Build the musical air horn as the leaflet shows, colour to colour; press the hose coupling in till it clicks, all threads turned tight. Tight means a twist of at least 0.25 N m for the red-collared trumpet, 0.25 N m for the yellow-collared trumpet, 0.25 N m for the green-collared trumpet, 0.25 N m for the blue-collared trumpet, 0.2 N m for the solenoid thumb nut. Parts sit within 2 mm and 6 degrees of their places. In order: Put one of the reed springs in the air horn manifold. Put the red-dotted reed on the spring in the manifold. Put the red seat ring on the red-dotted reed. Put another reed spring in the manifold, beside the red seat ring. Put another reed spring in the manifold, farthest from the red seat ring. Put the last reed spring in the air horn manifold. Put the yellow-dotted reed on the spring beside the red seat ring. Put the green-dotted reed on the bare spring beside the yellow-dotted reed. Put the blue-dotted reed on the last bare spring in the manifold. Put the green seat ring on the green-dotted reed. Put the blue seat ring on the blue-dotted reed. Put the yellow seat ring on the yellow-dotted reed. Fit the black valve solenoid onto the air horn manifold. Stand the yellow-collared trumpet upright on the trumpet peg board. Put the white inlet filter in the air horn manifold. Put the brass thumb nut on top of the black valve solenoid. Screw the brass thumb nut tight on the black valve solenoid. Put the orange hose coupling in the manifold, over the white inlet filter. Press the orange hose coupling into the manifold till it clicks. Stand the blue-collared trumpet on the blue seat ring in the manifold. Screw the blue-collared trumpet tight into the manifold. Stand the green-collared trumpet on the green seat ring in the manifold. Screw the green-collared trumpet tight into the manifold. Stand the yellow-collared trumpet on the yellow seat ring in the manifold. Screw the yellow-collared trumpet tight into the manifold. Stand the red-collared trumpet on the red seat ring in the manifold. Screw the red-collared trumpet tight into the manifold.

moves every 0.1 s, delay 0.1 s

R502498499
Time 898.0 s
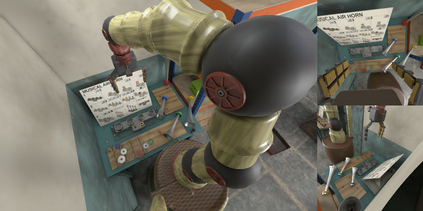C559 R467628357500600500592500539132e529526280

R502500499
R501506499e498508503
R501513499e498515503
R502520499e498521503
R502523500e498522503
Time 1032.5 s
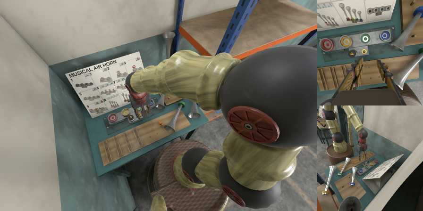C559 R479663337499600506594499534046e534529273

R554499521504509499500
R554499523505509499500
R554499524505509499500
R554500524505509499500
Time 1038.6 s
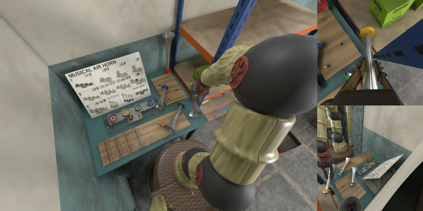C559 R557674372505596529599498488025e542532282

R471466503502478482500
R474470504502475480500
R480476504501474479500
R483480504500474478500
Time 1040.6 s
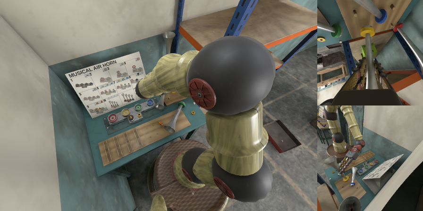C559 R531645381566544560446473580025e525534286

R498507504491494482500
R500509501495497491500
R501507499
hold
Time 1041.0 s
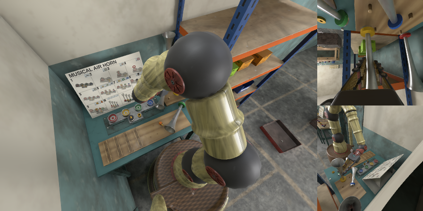C559 R529648383571534561435500576025e517538294

hold
R501499500
hold
hold
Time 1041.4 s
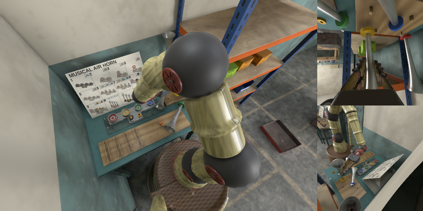C559 R529649383571534561435500576025e517539295

hold
hold
R502498499
hold
hold
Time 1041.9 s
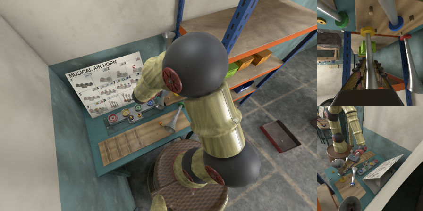C559 R529649383571534561435500576025e517539295

hold
hold
hold
R502498500
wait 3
R501503499501500500500
R501507499502500501500
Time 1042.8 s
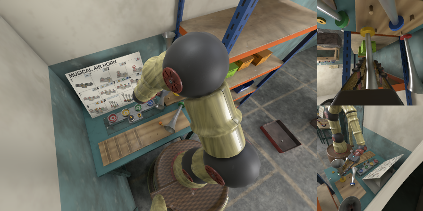C559 R530649383571534561435500576025e517539294

R501510499502500502500
R501509499502500502500
R501508499
R501506499501499501500
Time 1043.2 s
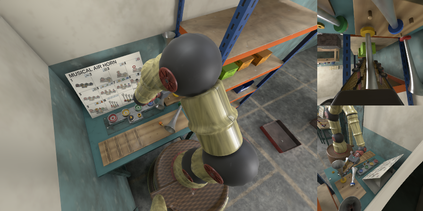C559 R530653383571534562435497576025e515541297

R501505499
R501504499
hold
hold
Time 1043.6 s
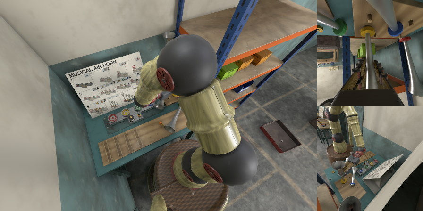C559 R529655383570533563434496575024e514542298

hold
hold
hold
R502504499500500501526
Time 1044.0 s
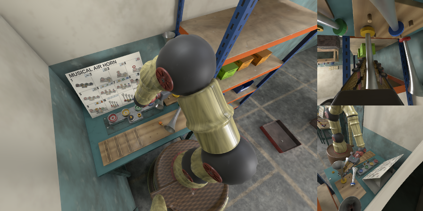C559 R529655383570533563434496575024e514542299

hold
hold
hold
hold
hold
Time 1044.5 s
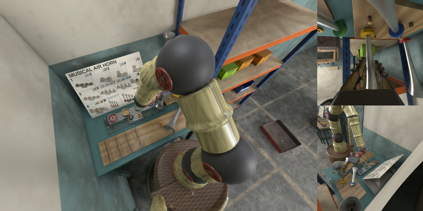C559 R529656383570534563434496575032e513542299

hold
hold
hold
hold
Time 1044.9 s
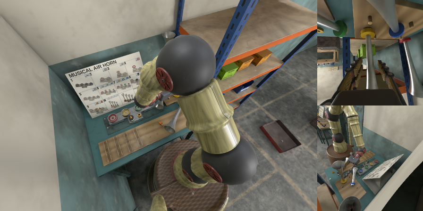C559 R529656383570534563434496575051e514542298

hold
R497498495
R490496489
R482495483
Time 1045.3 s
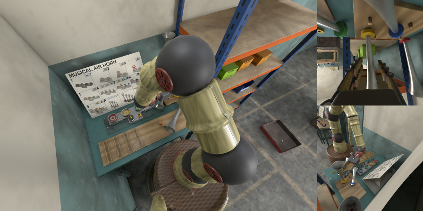C559 R528656381570534563434496575051e513542298

R479494480
R480494481
R483495484
R489497489
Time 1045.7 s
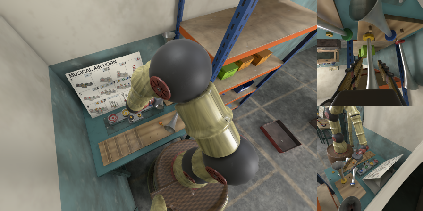C559 R520654374570534563434496575051e511541294

hold
hold
hold
hold
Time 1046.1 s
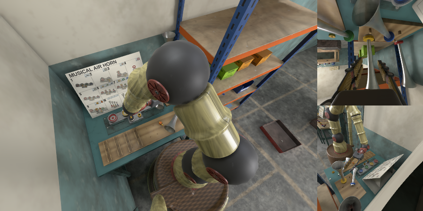C559 R518654372570534563434496575051e510541293

R501498499
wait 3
R507496495501503507475
R513494489503506516500
R519496482506510524500
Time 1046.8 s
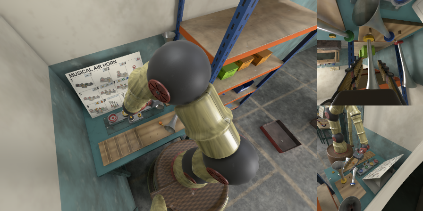C559 R518653371570536562435493576051e512540291

R523502479507513529500
R525507483506516530500
R525509489505517530500
R525511494504519529500
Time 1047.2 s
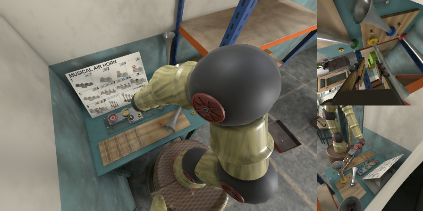C559 R526654364562556555458465583030e528534279

R526512498503521528500
R527513502502522527500
R527514505501523526500
R527514507500525525500
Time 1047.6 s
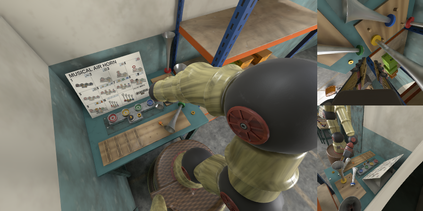C559 R537660363549577542501452588026e537532271

R527515508499526524500
R528515509498527522500
R529515508497527520500
R528515507496528519500
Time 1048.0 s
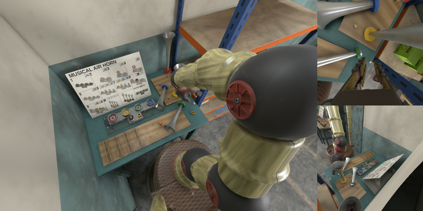C559 R548667367531592525549462579026e538530276

R528515505494528518500
R525515503494526515500
R521516499494521511500
R512517497496513506500
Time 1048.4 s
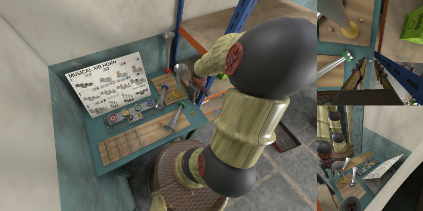C559 R559674369513599509583485554026e542531291

R504515497
R500508498500501500500
R499501499
hold
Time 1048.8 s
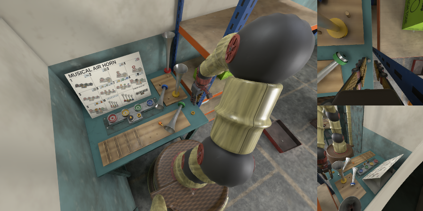C559 R562681368507600503589492544026e544534298

hold
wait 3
R499498499
hold
hold
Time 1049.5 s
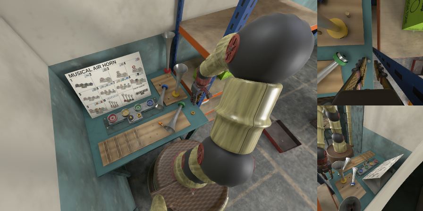C559 R562680369508600504589492544026e544534298

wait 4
R498505499
R498510499
R498513499
R500510499
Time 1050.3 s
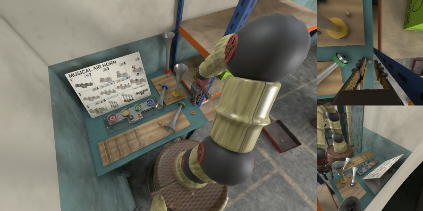C559 R561683369508600504589492544026e545534300

R500505499
hold
hold
R500499498500500500483
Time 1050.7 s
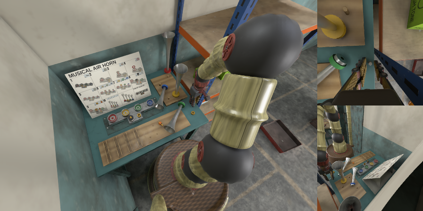C559 R561686369508600504589492544026e545536302

R500499499
hold
hold
hold
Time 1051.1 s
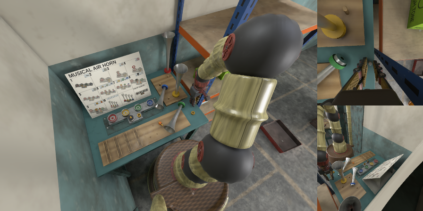C559 R561686369508600504589492544015e545536302

hold
R500497499
R500488499
R500479499
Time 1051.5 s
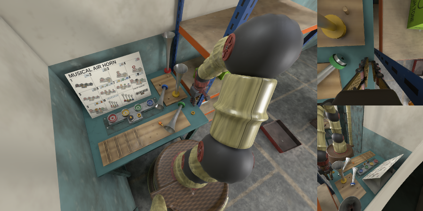C559 R561686369508600504589492544010e545536302

R499471499
R497468498
R492467497
R485471495
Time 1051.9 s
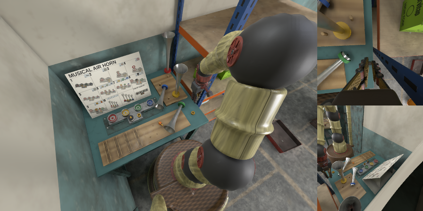C559 R560674369508600504589491544010e543532294

R470480490
R456490485
R448496480
R447498478
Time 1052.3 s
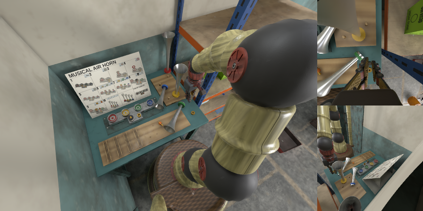C559 R546667364508600504589491544010e540529284

R447499477
R448500477
R448500477
R448499476
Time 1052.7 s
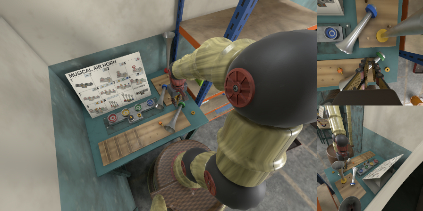C559 R525667355509599504589490544010e537528278

R448499476
R448499476
R447500478
R446499481
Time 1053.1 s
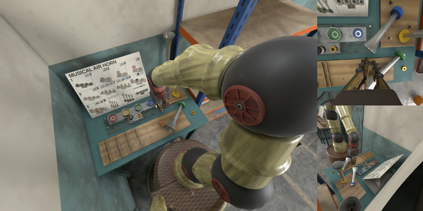C559 R503667346510599505589489544010e535528275

R445499486
R446500491
R452502499
R461504505
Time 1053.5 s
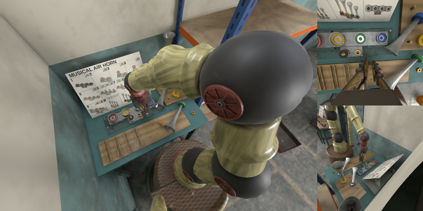C559 R481667341509599505589489544010e529529279

R474506506
R485507503
R494509501
R498511500
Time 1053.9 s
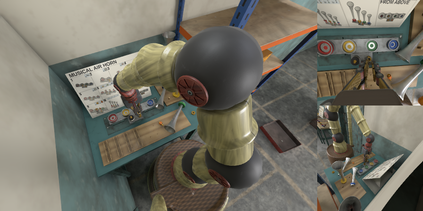C559 R471670342509600504589490544010e521531285

R500512500
R501511500
R501506500
hold
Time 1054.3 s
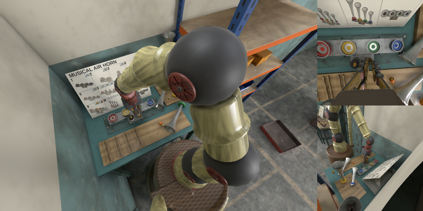C559 R471675343508600504589491544010e518533288

hold
hold
hold
R502499500
hold
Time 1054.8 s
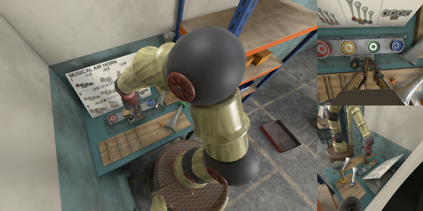C559 R471675343508600504589491544010e518533288

R502498500
hold
hold
hold
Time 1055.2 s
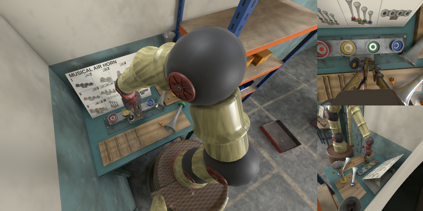C559 R471675343508600504589491544010e518533288

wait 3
R501500499
R501501499
hold
hold
R502499500
hold
